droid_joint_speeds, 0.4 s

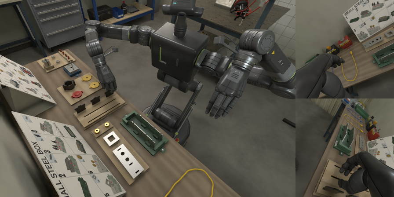R joints 100 63 -83 118 106 -61 -17, 423 -165 946, 1 1 -100, 33 94 2, 14, tips 15 32 125, 24 61 126, 6 62 125, -10 41 66, -22 39 60. L joints 152 75 -95 115 100 -99 41, 371 340 1158, 0 0 -100, -100 0 0, 96, tips 15 12 123, 21 -106 124, 4 -106 125, -13 -107 122, -28 -104 102. Torso joints 210. Base. Camera 837 361 1598, -55 -37 -75, -60 80 4

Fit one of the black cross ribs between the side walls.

[-0.09, 0.09, 0.05, -0.13, 0.23, -0.15, -0.51, 0.86, 0.000, 0.000, 0.000, 0.000, 0.000, 0.000, 0.000, 0.000, 0.000, 0.000, 0.000, 0.000, 0.000, 0.000, 0.000, 0.00, 0.00, 0.00, 0.00, 0.00, 0.00, 0.00, 0.00, 0.000, 0.000, 0.000, 0.000, 0.000, 0.000, 0.000, 0.000, 0.000, 0.000, 0.000, 0.000, 0.000, 0.000, 0.000, 0.000, 0.000, 0.000, 0.000]
